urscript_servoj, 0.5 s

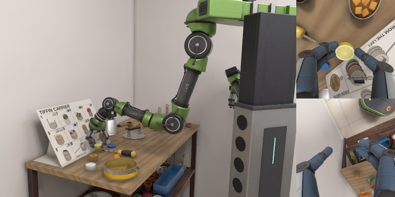R joints 6 8 127 -36 -109 -141, 468 -322 1032, 0 0 -100, -43 90 0, 56, tips 0 -37 145, 12 36 146, -12 36 147. L joints 52 10 97 -14 -69 -149, 393 631 879, 12 -2 -99, 17 98 0, 36, tips 0 27 145, 12 -23 146, -12 -28 147. Torso joints 660. Base. Camera -950 861 1342, 92 -35 -15, -36 -93 2
servoj([0.1062, 0.1479, 2.2220, -0.6201, -1.8942, -2.4651]) # right
rq_move(143) # right
set_thumb([0.000, -0.037, 0.145]) # right
set_index([0.012, 0.036, 0.146]) # right
set_middle([-0.012, 0.036, 0.147]) # right
servoj([0.9008, 0.1701, 1.6954, -0.2449, -1.1986, -2.5936]) # left
rq_move(183) # left
set_thumb([0.000, 0.027, 0.145]) # left
set_index([0.012, -0.023, 0.146]) # left
set_middle([-0.012, -0.028, 0.147]) # left
set_torso([0.660])
set_base([0.000, 0.000, 0.0000])

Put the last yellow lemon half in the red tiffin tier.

rq_move(142) # right
set_index([0.012, 0.036, 0.147]) # right
servoj([0.6752, 0.1639, 1.9170, -0.2181, -1.4074, -2.6583]) # left
rq_move(213) # left
set_thumb([0.000, 0.021, 0.144]) # left
set_index([0.012, -0.021, 0.146]) # left
set_middle([-0.012, -0.020, 0.146]) # left
